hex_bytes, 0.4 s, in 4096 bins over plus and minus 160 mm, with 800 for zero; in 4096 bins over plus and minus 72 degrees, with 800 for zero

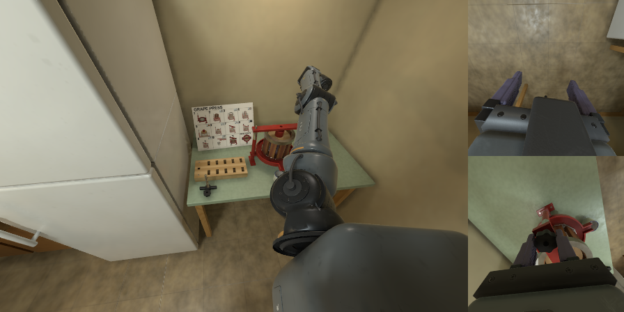R 410 502 749, 0 100 -1, -17 -1 -99, 40. L -202 758 -225, 0 100 0, 8 0 100, 94. Base. Head -85 46. Camera 1530, 0 72 69, 100 0 0

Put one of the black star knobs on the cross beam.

8007F7803803802D16A18800800800800800800000800800800800800
